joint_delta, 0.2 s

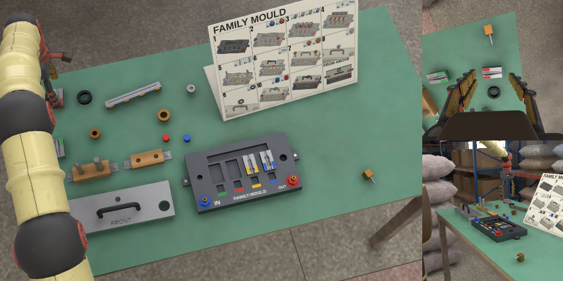R joints 16 57 17 52 0 54 -76, 782 -211 70, 0 0 -100, 87 -50 0, 78. Torso joints 284. Base. Camera -99 -149 1433, 33 -23 -91, -56 -83 1

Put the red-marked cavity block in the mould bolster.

R500513503495500489484500 B500500500
